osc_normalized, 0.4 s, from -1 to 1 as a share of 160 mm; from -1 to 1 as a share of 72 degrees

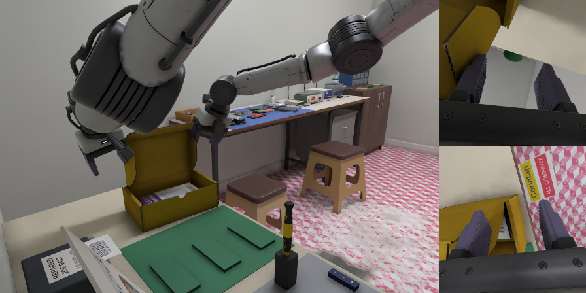R 657 34 153, 40 19 -90, -6 -97 -23, 62. L 662 313 153, 39 -20 -90, -1 98 -22, 63. Base. Camera -70 484 403, 78 -55 -30, -58 -81 -2

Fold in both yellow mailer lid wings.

[-0.185, 0.006, -0.072, 0.000, 0.000, 0.000, -0.36, -0.186, 0.005, -0.070, 0.000, 0.000, 0.000, -0.37, 0.000, 0.000, 0.000]
